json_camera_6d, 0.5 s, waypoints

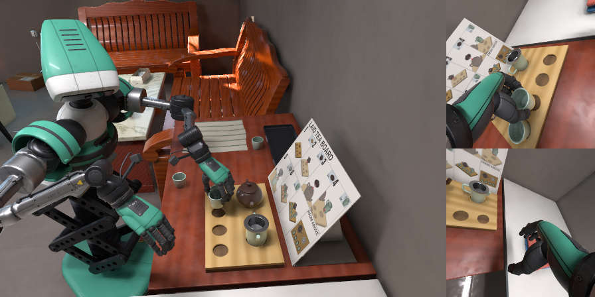R -173 228 798, 6 81 59, 89 22 -39, 74, tips 15 2 125, 21 91 126, 4 91 125, -12 92 121, -27 93 108. L -23 162 1046, 4 83 56, -80 -31 51, 45, tips 15 -17 125, 21 -78 126, 4 -77 126, -12 -72 122, -28 -74 109. Base. Camera 803, -4 -84 -55
{"right": {"position": [-0.173, 0.228, 0.798], "rotation": [0.443, -0.547, 0.710, 0.895, 0.220, -0.389], "gripper": 0.074, "thumb": [0.015, 0.002, 0.125], "index": [0.021, 0.091, 0.126], "middle": [0.004, 0.091, 0.125], "ring": [-0.012, 0.092, 0.121], "little": [-0.027, 0.093, 0.108]}, "left": {"position": [-0.023, 0.162, 1.046], "rotation": [-0.596, 0.469, -0.651, -0.802, -0.311, 0.510], "gripper": 0.045, "thumb": [0.015, -0.017, 0.125], "index": [0.021, -0.078, 0.126], "middle": [0.004, -0.077, 0.126], "ring": [-0.012, -0.072, 0.122], "little": [-0.028, -0.074, 0.109]}, "base": [0.000, 0.000, 0.000]}

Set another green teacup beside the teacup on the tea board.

{"right": {"position": [-0.173, 0.227, 0.799], "rotation": [0.443, -0.547, 0.710, 0.895, 0.220, -0.388], "gripper": 0.073, "thumb": [0.015, 0.002, 0.125], "index": [0.021, 0.091, 0.126], "middle": [0.004, 0.092, 0.125], "ring": [-0.012, 0.091, 0.121], "little": [-0.027, 0.093, 0.108]}, "left": {"position": [-0.021, 0.175, 1.052], "rotation": [-0.597, 0.464, -0.655, -0.801, -0.302, 0.516], "gripper": 0.030, "thumb": [0.016, -0.029, 0.123], "index": [0.021, -0.072, 0.125], "middle": [0.004, -0.073, 0.125], "ring": [-0.012, -0.072, 0.122], "little": [-0.028, -0.074, 0.109]}, "base": [0.000, 0.000, 0.000]}
